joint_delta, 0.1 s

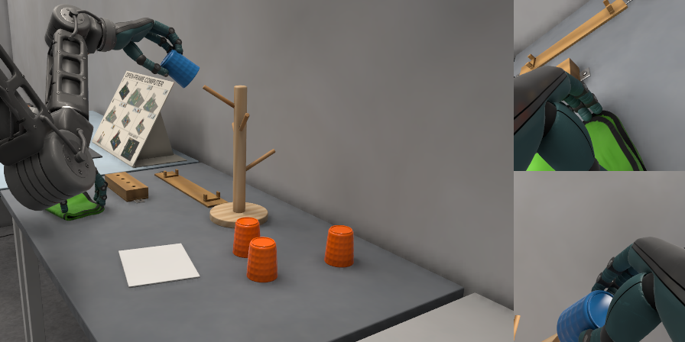R joints 25 12 -52 126 -36 -77 19, 519 -12 1172, 74 -26 -62, 66 43 61, 42, tips 15 17 125, 22 74 126, 4 76 126, -13 67 122. L joints -14 29 -35 121 -16 -69 54, 362 149 826, 0 0 -100, -99 -11 0, 76, tips 15 -1 124, 21 -92 125, 4 -92 126, -12 -92 122. Torso joints 452. Base. Camera 7 -1094 1262, 55 79 -27, 82 -56 2

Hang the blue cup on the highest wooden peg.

R500500500500500500500485t501522495i499489498m501491498r500499500 L500500500508501492497499t500501500i500500500m500500500r500500500 B500500500
